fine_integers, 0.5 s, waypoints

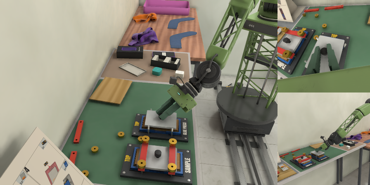R 1250 94 883, 76 -30 -58, -36 -93 0, 19. Base. Camera 1780 542 1470, -57 -60 -57, -73 69 0
125029,9371,88298,26016,-4850,13497,1946,0,0,0

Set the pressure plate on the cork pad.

125010,9390,87028,26013,-4848,13502,1128,4,0,-1
